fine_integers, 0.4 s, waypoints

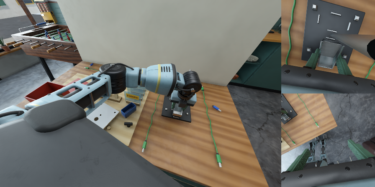R 378 -281 406, -1 0 -100, 0 -100 0, 110. L 568 51 49, 13 3 -99, 27 -96 1, 46. Base. Head 32 45. Camera 155 43 520, 60 37 -71, 53 -85 0
37827,-28061,40566,-31380,28,91,11000,56767,5082,4871,-30918,-4300,-2122,4570,0,0,0,5604,7887

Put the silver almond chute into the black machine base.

37848,-28074,40542,-31377,30,99,11000,56939,5158,4563,-30894,-4434,-2113,3572,11,0,3,5602,7883
